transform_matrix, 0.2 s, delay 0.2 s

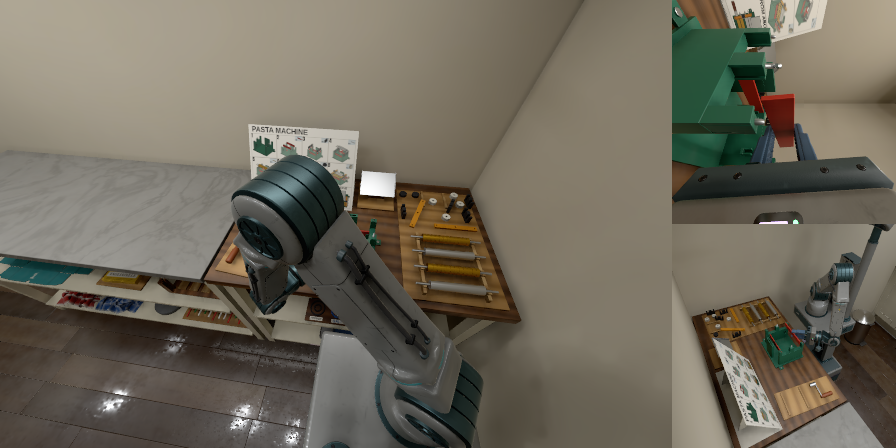R 376 215 140, 80 -60 -3, 7 5 100, 27. Base. Camera 1 162 657, 65 9 -75, 14 -99 0
matrix: 0.599 0.072 0.798 0.376 0.797 0.048 -0.602 0.215 -0.081 0.996 -0.028 0.140; gripper: 0.027
base: 0.000 0.000 0.000

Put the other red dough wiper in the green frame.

matrix: 0.633 0.035 0.774 0.369 0.774 0.003 -0.633 0.201 -0.025 0.999 -0.025 0.122; gripper: 0.000
